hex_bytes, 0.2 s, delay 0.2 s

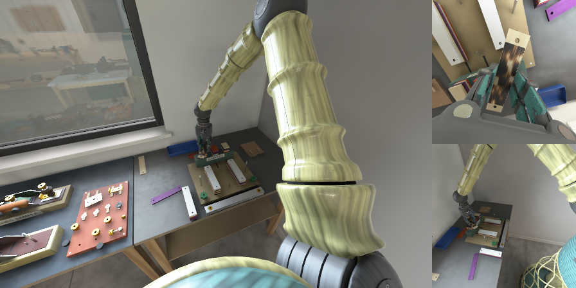R -63 600 711, 1 100 -1, -97 1 24, 35. Base. Camera 757, 0 63 77, 100 0 0

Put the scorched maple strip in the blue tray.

751A29865801804A49C60800800800
